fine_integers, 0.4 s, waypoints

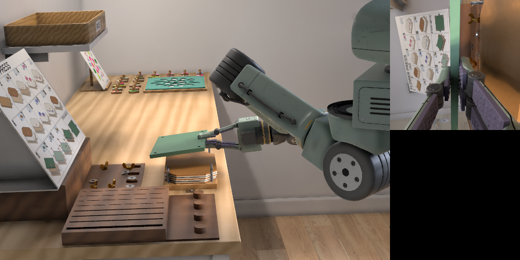R 719 -355 103, 91 39 -11, -12 0 -99, 10. Base. Camera -13 1129 587, 44 -86 -27, -89 -45 -3
71936,-35483,10324,-14401,9988,-8318,963,0,0,0

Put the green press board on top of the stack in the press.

70678,-38063,8222,-14243,8683,-8439,5,14,6,1
